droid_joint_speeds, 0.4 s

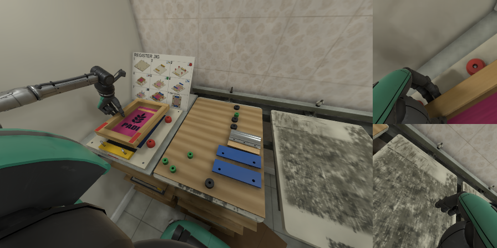R joints 13 42 15 126 44 -94 14, 448 -328 956, 1 -2 -100, 100 -1 1, 96, tips 15 -12 123, 21 106 124, 4 106 125, -13 107 122, -28 104 102. L joints 65 96 -67 92 71 -83 98, 368 634 877, 3 -28 -96, 14 -95 28, 24, tips 15 -27 125, 23 -66 125, 6 -66 125, -10 -43 56, -22 -42 51. Torso joints 229. Base. Head 30 38. Camera 120 72 1285, 60 38 -71, 49 -87 -5

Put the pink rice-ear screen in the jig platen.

[0.00, 0.00, 0.00, 0.00, 0.00, 0.00, 0.00, 0.00, 0.000, 0.000, 0.000, 0.000, 0.000, 0.000, 0.000, 0.000, 0.000, 0.000, 0.000, 0.000, 0.000, 0.000, 0.000, -0.03, 0.09, -0.05, 0.10, 0.01, 0.18, 0.09, 0.90, 0.001, 0.000, -0.003, 0.000, 0.000, 0.000, 0.000, 0.000, 0.000, 0.000, 0.000, 0.000, 0.000, 0.000, 0.000, 0.000, 0.000, 0.000, 0.000, 0.00, 0.00]
